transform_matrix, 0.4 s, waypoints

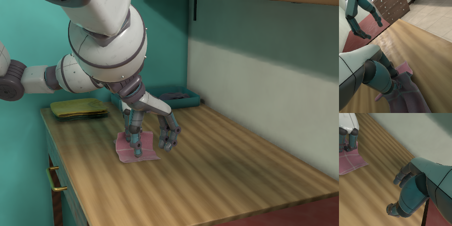R 566 -161 120, 0 -1 -100, 94 34 -1, 62, tips 21 17 153, 30 99 155, 6 99 155. L 568 97 57, 1 0 -100, 3 100 0, 0, tips 22 -45 154, 30 -63 155, 6 -61 155. Base. Camera 288 -1158 543, 30 91 -30, 95 -31 1
right matrix: -0.345 0.939 -0.005 0.566 0.939 0.345 -0.007 -0.161 -0.005 -0.007 -1.000 0.120; gripper: 0.062; thumb: 0.021 0.017 0.153; index: 0.030 0.099 0.155; middle: 0.006 0.099 0.155
left matrix: -0.999 0.033 0.009 0.568 0.033 0.999 0.004 0.097 -0.009 0.005 -1.000 0.057; gripper: 0.000; thumb: 0.022 -0.045 0.154; index: 0.030 -0.063 0.155; middle: 0.006 -0.061 0.155
base: 0.000 0.000 0.000

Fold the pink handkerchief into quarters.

right matrix: -0.345 0.939 -0.006 0.566 0.939 0.345 -0.007 -0.161 -0.005 -0.008 -1.000 0.119; thumb: 0.021 0.016 0.153; middle: 0.006 0.100 0.154
left matrix: -0.999 0.033 0.006 0.569 0.033 0.999 0.004 0.097 -0.006 0.004 -1.000 0.068; thumb: 0.027 -0.085 0.135; index: 0.028 -0.036 0.142; middle: 0.007 -0.048 0.148
